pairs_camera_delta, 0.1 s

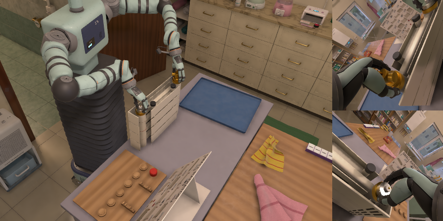R -118 -13 1262, -4 72 69, 76 47 -45, 34, tips 13 16 104, 20 63 105, 6 64 105. L 60 -176 1441, -3 72 69, -50 -61 61, 48, tips 13 -9 105, 20 -69 105, 6 -69 105. Base. Camera 1968, 4 -72 -69

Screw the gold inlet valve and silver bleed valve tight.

R: position x=+0 y=+0 z=+0 grip=-15 thumb thumb_x=+0 thumb_y=+5 thumb_z=-1 index index_x=-1 index_y=-2 index_z=-1 middle middle_x=+0 middle_y=-5 middle_z=-1 | L: position x=+0 y=+0 z=+0 rotation rx=+0.1 ry=-1.5 rz=-1.3 grip=-1 thumb thumb_x=+0 thumb_y=+0 thumb_z=+0 index index_x=+0 index_y=+0 index_z=+0 middle middle_x=+0 middle_y=+0 middle_z=+0 | base forward=+0 left=+0 turn_left=+0.0
